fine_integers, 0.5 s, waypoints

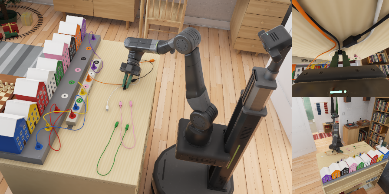R 509 -94 883, 14 75 -64, -98 18 0, 12. Base. Camera 299 1066 1962, 6 -71 -70, -99 -15 7
50920,-9411,88257,-15212,18238,7098,1187,0,0,0

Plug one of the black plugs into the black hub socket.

52208,-9991,94144,-19383,20080,4293,0,-10,-4,0
